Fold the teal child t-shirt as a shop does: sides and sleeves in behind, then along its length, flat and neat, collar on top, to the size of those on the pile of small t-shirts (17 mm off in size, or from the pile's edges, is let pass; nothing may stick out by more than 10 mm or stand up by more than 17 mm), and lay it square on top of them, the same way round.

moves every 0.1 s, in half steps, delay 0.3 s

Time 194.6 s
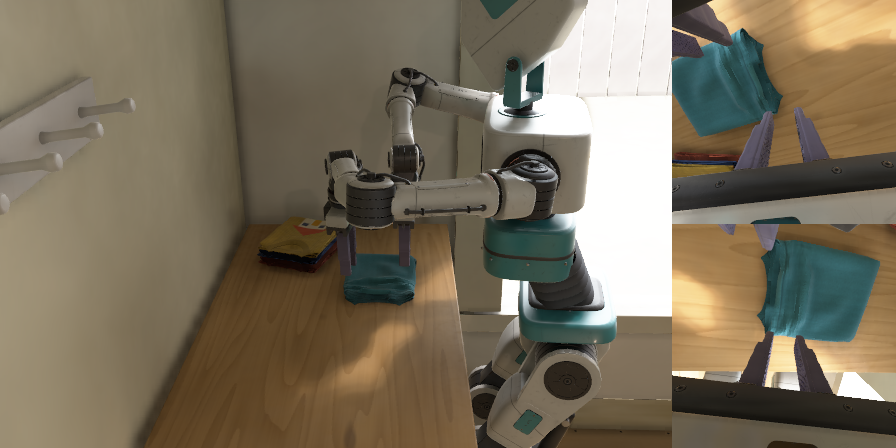C523 R536694640501599514511486598032e543606700 L502694627502599510467511406032e514619547

R488496526492500502500 L500490448492528502500
R488500524 L503492449496532501500
R488502524498502499500 L505492449498534501500
R486500525496502499500 L505494451499536498500
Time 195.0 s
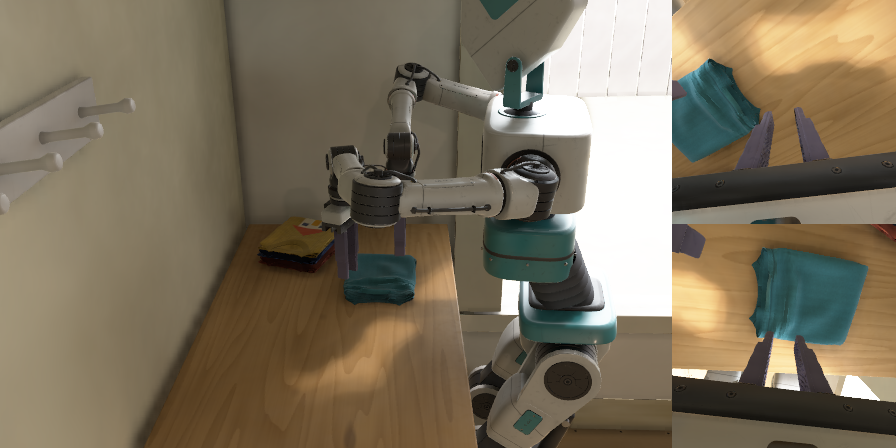C523 R533691646500600507512493599032e546605711 L502690614500600501449501414032e516616541

R484502525 L510494452499536498500
R482502526496500501500 L512496453500536500500
R482502526 L512496453500534500500
R483504523498502501500 L513496455500532500500
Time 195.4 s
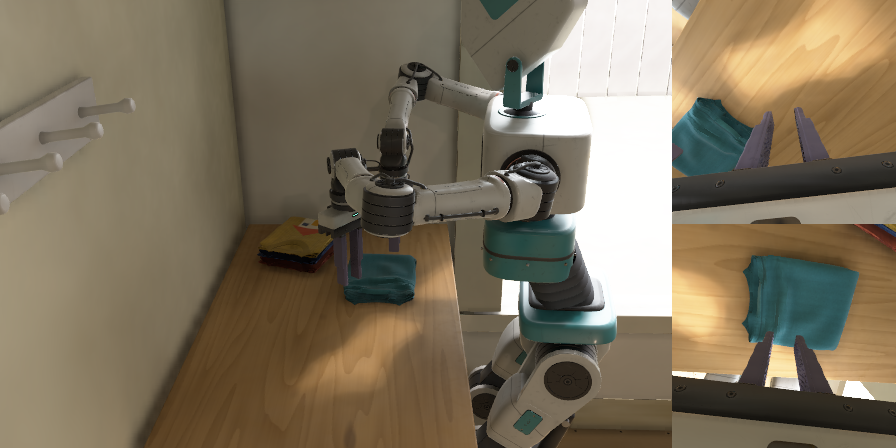C523 R530691651501600504513496599032e549607718 L503688603501600500428501430032e520616531

R484504519498502501500 L511498464500526500500
R486504516498500501500 L509500471498520501500
R489502513498500501500 L507500479498514499500
R494502508 L505500486499510498500
